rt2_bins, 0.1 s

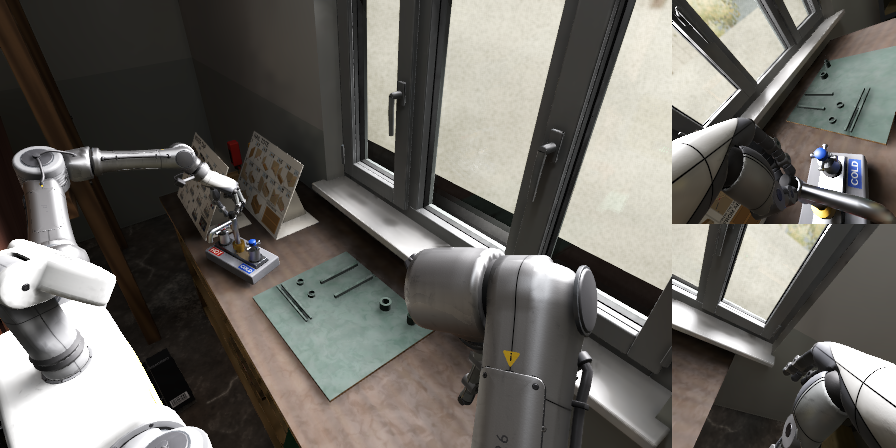R 455 -480 1224, 0 1 -100, 88 -48 0, 104, tips 9 -10 133, 25 112 135, 7 113 135, -11 113 131. L 590 484 991, 1 1 -100, -77 64 0, 11, tips 16 -37 134, 26 -64 135, 6 -65 135, -11 -46 60. Base. Camera 101 -566 1690, 55 61 -57, 71 -70 -5

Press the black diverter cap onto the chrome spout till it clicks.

0 128 128 128 128 128 128 0 128 128 128 128 128 128 128 128 128 128 128 128 128 128 128 128 128 128 226 128 128 128 128 127 128 128 128 128 128 128 128 128 128 128
